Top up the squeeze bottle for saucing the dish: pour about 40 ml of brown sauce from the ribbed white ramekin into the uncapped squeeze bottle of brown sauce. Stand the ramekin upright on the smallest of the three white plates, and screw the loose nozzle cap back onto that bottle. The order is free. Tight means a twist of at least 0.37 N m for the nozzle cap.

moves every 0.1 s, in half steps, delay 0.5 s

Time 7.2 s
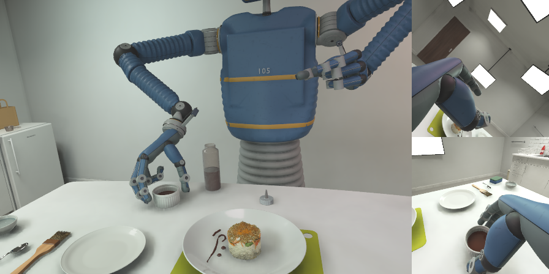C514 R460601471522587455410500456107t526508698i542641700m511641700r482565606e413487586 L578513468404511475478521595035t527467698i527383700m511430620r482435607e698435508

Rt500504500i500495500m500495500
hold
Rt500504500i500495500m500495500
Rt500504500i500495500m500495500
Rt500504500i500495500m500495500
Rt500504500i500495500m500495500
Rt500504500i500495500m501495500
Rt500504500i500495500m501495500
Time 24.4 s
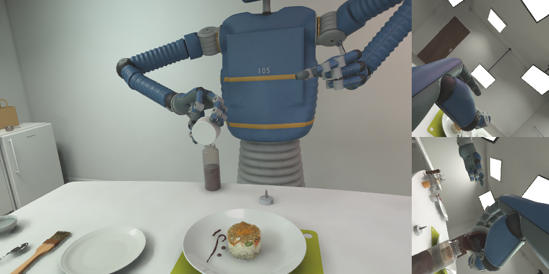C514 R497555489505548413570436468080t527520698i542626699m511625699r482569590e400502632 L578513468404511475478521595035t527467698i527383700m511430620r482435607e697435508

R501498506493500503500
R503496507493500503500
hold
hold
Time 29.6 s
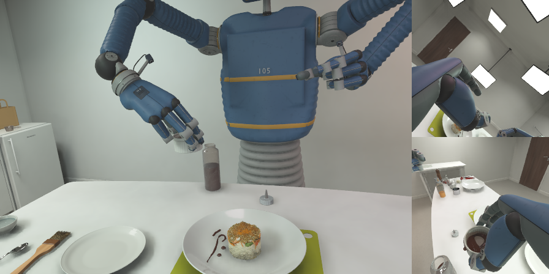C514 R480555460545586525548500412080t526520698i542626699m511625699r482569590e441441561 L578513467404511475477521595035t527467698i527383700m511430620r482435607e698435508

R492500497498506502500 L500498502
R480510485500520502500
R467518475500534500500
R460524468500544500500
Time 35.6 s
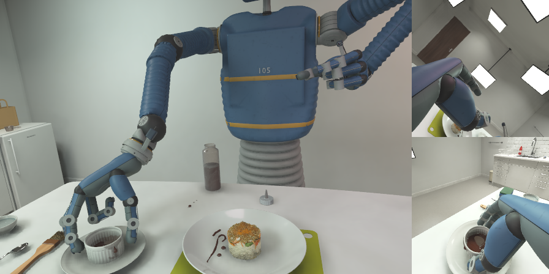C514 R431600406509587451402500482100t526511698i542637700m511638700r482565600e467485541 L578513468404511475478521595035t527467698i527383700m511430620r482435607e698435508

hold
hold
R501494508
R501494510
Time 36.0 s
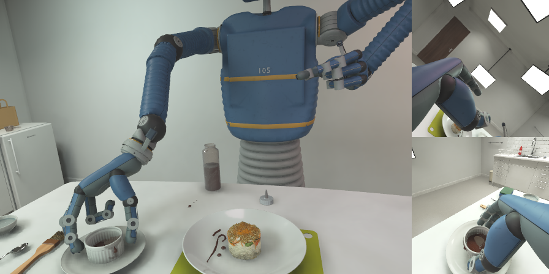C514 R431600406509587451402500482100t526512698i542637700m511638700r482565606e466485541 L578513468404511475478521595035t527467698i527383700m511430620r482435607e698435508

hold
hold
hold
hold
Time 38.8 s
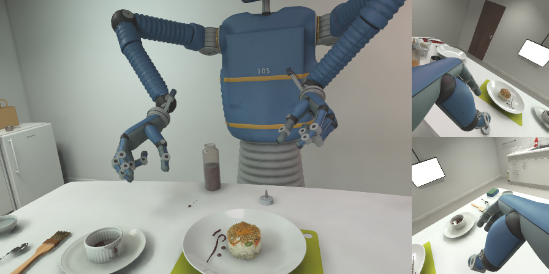C514 R449580471530567432408502461088t527518698i542632700m511632700r482565606e416454583 L564566471431561461454503588035t527467698i527383700m511430620r482435607e652451489

R574506588483484490500 L489542505510494489500
R567506578485484490500 L489538505508494489500
R559504569487486490500 L492536503508494489500
R554504560487488492500 L492534503508494489500
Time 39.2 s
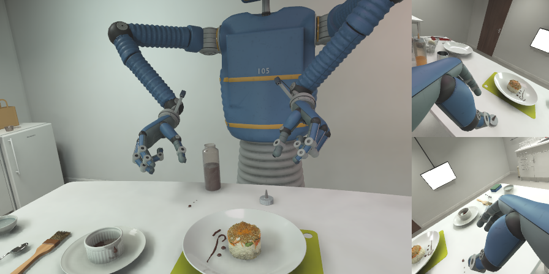C514 R462581489540558429412502452088t527518698i542632700m511632700r482565606e409464594 L561577471440570462448502585035t527467698i527383700m511430620r482435607e642455488

R542502546491492493500 L493528503507494493500
R528502528495494495500
R512498512
R505498505
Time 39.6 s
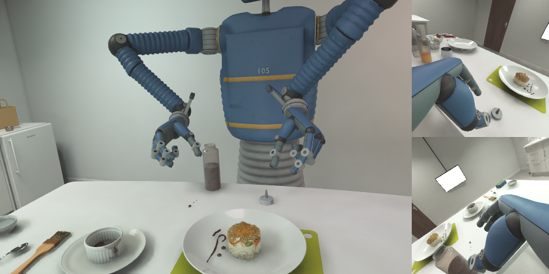C514 R474581503547550427416500446088t527518698i542632700m511632700r482565606e405476600 L559585472446576464445500583035t527467698i527383700m511430620r482435607e635458488

hold
hold
hold
hold
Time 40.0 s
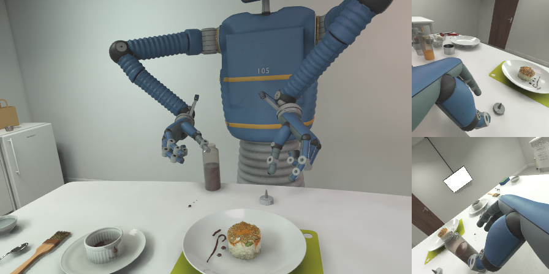C514 R483582513553543427419500441088t527518698i542632700m511632700r482565606e405482602 L558592472452581465441500581035t527467698i527383700m511430620r482435607e630461488

R504500499
hold
hold
hold
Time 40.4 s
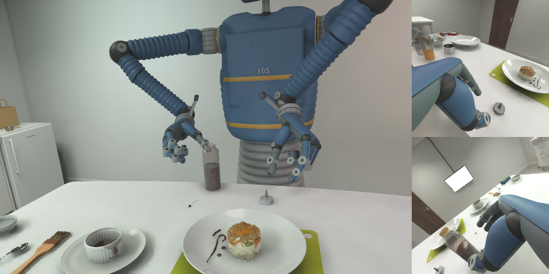C514 R483582513554542427420500441088t527518698i542632700m511632700r482565606e404482602 L558592472452581465441500581035t527467698i527383700m511430620r482435607e630461488

R504496501
L502498502
R504496499t500503500i500498500m500498500 L500498500
R519492481t500506500 L480506485500500498500
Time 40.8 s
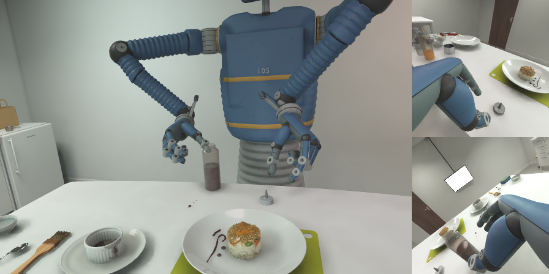C514 R483582513554542427420500440088t527518698i542632700m511632700r482565606e405482602 L558592472452581465441500581035t527467698i527383700m511430620r482435607e630461488

R537488457t500502500 L453516463
R549490440500500502500t500506500i500497500m500497500r500500499 L436524450
R549498438t501515499i499492500m500492499r500500496 L436530450
R544506446t500501500i500499500m500499500r500500501 L451532463
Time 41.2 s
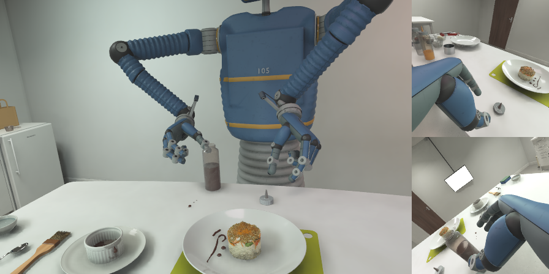C514 R483582513554542427420500440088t527518698i542632700m511632700r482565606e405482602 L558592472452581465441500581035t527467698i527383700m511430620r482435607e630461488

R539512455t499495500i500501500m500501500r500500502 L467536477
R531514466 L481534489
R526514475 L492532497
R521512479 L498526498
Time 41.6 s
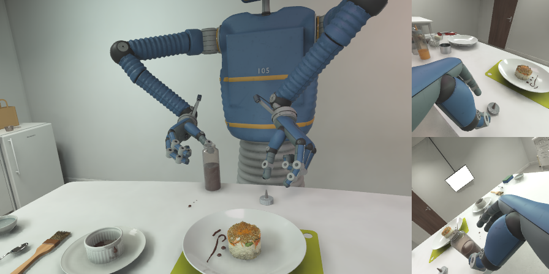C514 R488581507554542427420500440081t527522698i542629700m511630700r482565606e408483595 L551594467453581465441500581035t527467698i527383700m511430620r482435607e626463489

R519510481 L500520498
R512506486 L500512500
hold
R504498501
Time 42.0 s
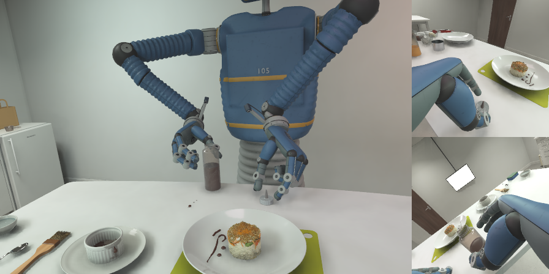C514 R494583498554542427420500440077t526524698i541627700m511628699r482565606e414486585 L544600461453581466441500581035t527467698i527383700m511430620r482435607e620468490

Lt498501500i500501500
hold
hold
hold
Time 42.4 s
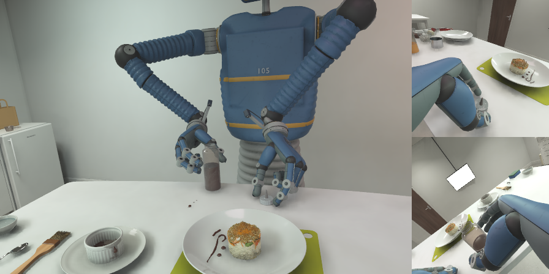C514 R498586494554542427420500440080t526522698i541628700m511628699r482565607e417488581 L542605461453581466441500581034t528467698i527383700m511430620r482435607e619472490

Rt500505500i500496500m500496500
Ri500495500m500495500 L502502502t498495500i500505500
Rt500505500i500495500
Rt500504500i500495500m500495500 Lt499494500i500506500
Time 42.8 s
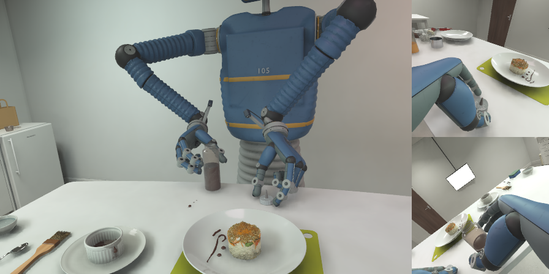C514 R498586494554542427420500441080t526522698i541628700m511628699r482565607e417488580 L542605461452581466441500581034t528467698i527383700m511430620r482435607e619472490

Rt500504500i500495500m500495500 Lt499494500i501506500
Ri500495500 Lt499494500i501506500
Rt500504500i500495500m500495500 Lt498495500i500506500
Rt500504500i500495500m500496500 Lt498494500i500506500
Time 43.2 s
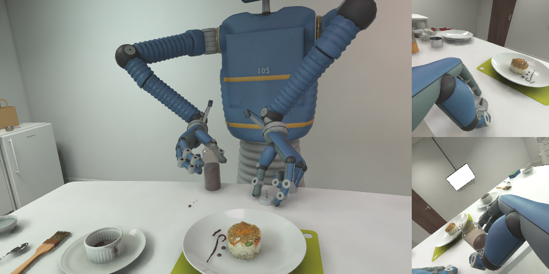C514 R498586494554542427420500441073t526526698i541625700m511625699r482565607e417488580 L542605461452581466441500581034t527466698i527383700m511430620r482435607e619472490

Rt500504500i500495500m500496500 Lt498494499i500506500
Rt500504500i500499500m501496500 Lt498497499i500503499r500500499
Rt500504500m501496500 Lt498494498i500505498m500500497r500500497
Rt500501500i500498500m500501500 Lt499492498i501506498m500501495r500500495
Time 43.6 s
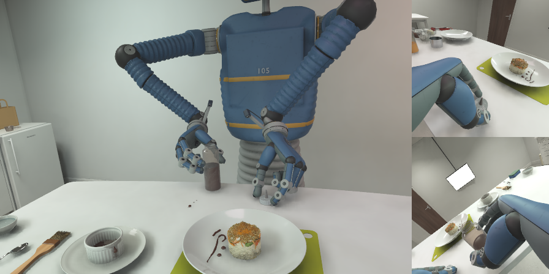C514 R498586494554542427420500441063t526530698i541618700m511619699r482565607e417488580 L542605461452581466442500581025t528461699i528391700m511430620r482435607e619472490

Rt501511498i500492499m499496499r500500497 Lm500501495r500500495
Rt501522495i499487497m499490497r500500495 Li501506499m500500495r500500495
Rt502530492i498484496m500486495 Lm500500495r500500495
Rt502528493r500500495
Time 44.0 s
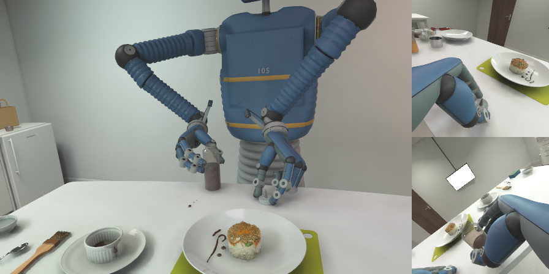C514 R498586494554542427420500441055t526534698i542614700m511615699r482565607e417488580 L542605461452581466441500581021t528459699i528394701m511430620r482435607e619472490

Rt503529493i498483496m500485496r500500495 Lm500500495r500499496
Rm499486496 Lm500500495r500499496
Rr500501496
Rr500501496 Lm500500495r500499496
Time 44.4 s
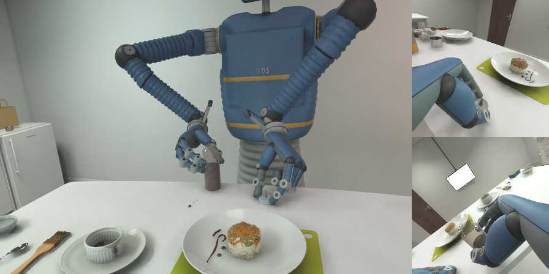C514 R498586494554542427420500441052t527536698i542613700m511614699r482565604e417488580 L542605461452581466441500581020t529459698i528394700m511431614r482435601e619472490

R502494500
Rr500501496 Lm500499497r500498497
Lm500498498r500498498
Rr500502497
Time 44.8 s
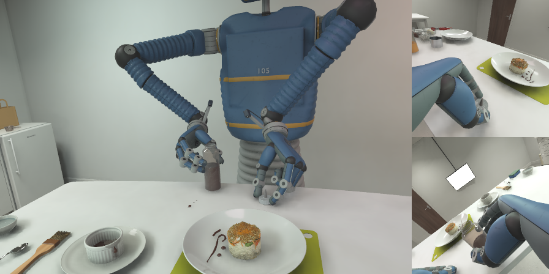C514 R498586494554542427420500441051t527536698i542613700m511613699r482565598e417488580 L542605461452581466441500581021t529459698i528395700m511430608r482434595e619472490

R504496503
hold
hold
L504486501
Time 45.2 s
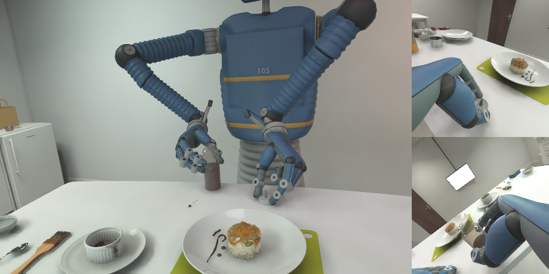C514 R498586494554543427420500441051t526536698i542613700m511613699r482566593e417488580 L542605461452581466441500581021t529459698i528395700m511430603r482433591e619472490

L504472501
L504454503
L503444505t500494499i500505499
L503430507500490500500t500496499i500503499m500500502r500500502
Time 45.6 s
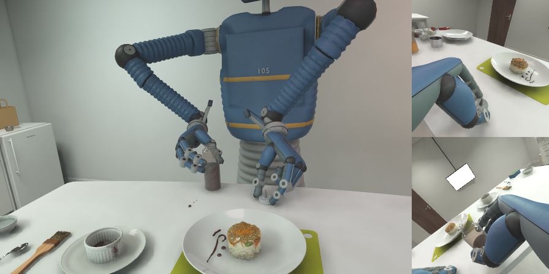C514 R498586494554543427420500441051t526536698i542613700m511613699r482568591e417488580 L542605461452581466441500581022t529459698i528395700m511429602r482431590e619472490

L505420509500480500500t500495499i500504499m500500504r500501503
L504416513500470500500i501505499r500501503e489466506
R502492500 L504422515500466500500t501494499i501506499m500500501
R504478501 L504428515500462500500t501493499i501507499m500500499r499500500
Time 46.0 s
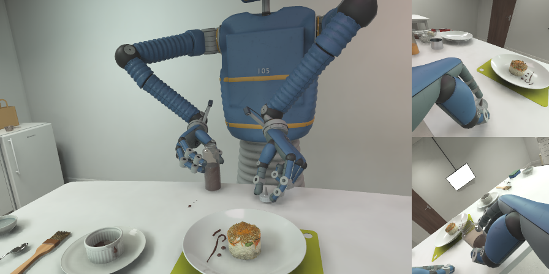C514 R498586493554543427420500441051t526536698i542613700m511613699r482568591e417488580 L542603460452581466441500581021t527459698i528394700m511429602r482431590e619469490

R506462499500496500500 L504436515498460500500m500500498r500499498
R519458497500490500500 L504440515498460500500m500499498
R531464492500482500500 L504442517498460500500m500499498r500499498
R546474487500474500500 L504442515500460500500
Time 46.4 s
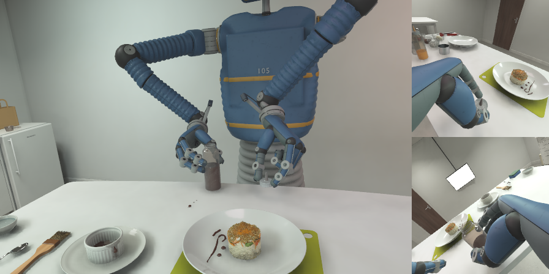C514 R498586494554542427420500441051t526536698i542613700m511613699r482568591e417488580 L543591461455581462436500577022t527459698i528394700m511429604r482432592e619460490

R557480482500468500500 L504442515500460500500
R564486479500464502500 L506444513500460500500e461484517
R570488476500462502500 L504444513500462500500e450468525
R572492476500460502500 L504444515498462500500e447454531
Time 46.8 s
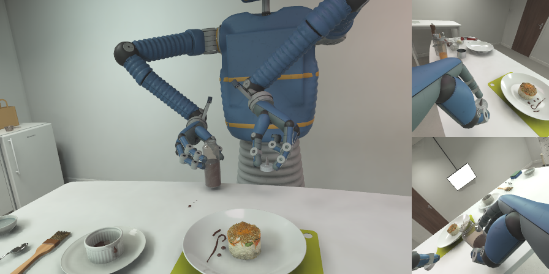C514 R499582493555542428421500439051t526536698i542613700m511613699r482568591e416484581 L544577464466581452418500557021t528458698i528394700m511428603r481432592e615457492

R574492474500458500500 L504442513498460500500e442450536
R574492474500458500500 L506442515500460500500e446452537
R574492474500460502500 L504442513500460500500e448454539
R577492473500460502500 L506444515500460500500e450458539
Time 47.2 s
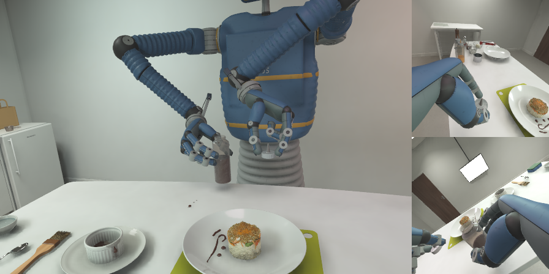C514 R508579491567542439433500426051t526536698i541613700m511613699r482568591e417478579 L545567465479581445407500536022t528458698i528394700m511428602r481431591e609454494

R577492473500460502500 L508446517500460500500e454464538
R574492474500462502500 L511450522500462500500e466478527
R570492476500464502500 L513458524500466500500e475492517
R566494477500468502500 L520474529500472500500e480492515
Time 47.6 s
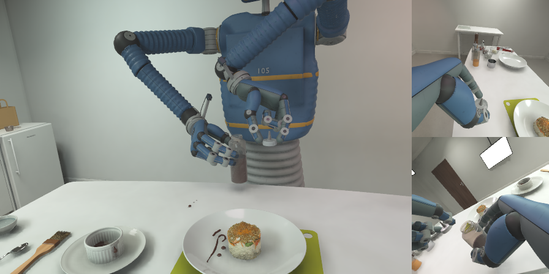C514 R520578487579542456451500413051t526536698i541612700m511613699r482568591e420475575 L546559467491580441401500516022t528458698i528394700m511428602r481431591e601445500

R560494478500472502500 L527492534500478500500e477486519
R551496481500476502500 L529508537e484490514
R547494485500480502500 L525514534
R542494486500482502500 L522514529
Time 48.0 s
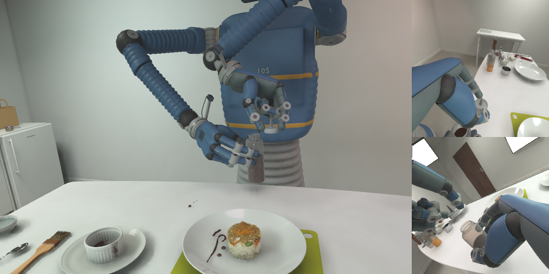C514 R536578483589541481479500402051t526536698i541612700m511613699r482568591e424475570 L548549470507580441401500488022t528458698i528394700m511428602r481431591e594437507

R538494487500484502500 L519512523
R525496494e535500471 L514508514t501495499i500505499
Re516506486 L507502507t501494499m500501501r500501501
Lt500496499i500503499m500501503r500501503
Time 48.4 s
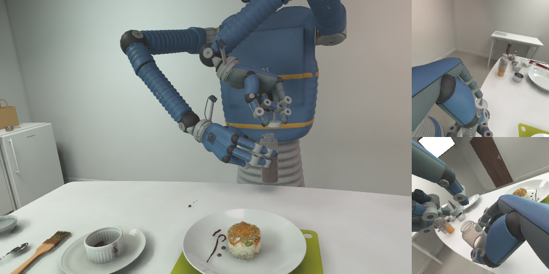C514 R547577480591542499499500400051t526536698i541612700m511613699r482568591e430476564 L552547476515580442403500474022t528458698i528394700m511428602r481431591e591433510

Lm500501505r500502504
L501498504502498500500m500501505r500501504
L504498503m500501504r500501503
hold
